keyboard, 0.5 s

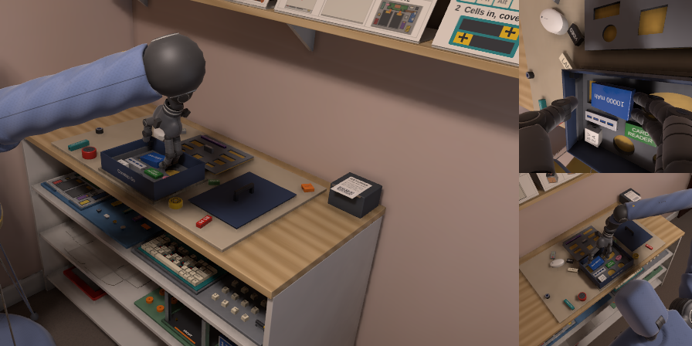R -285 705 1459, -33 89 30, 67 45 -60, 92, tips 0 -58 177, 15 56 178, -15 57 178. Base. Camera 782, 3 47 88, 100 -7 0

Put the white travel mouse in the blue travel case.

> a8 w8
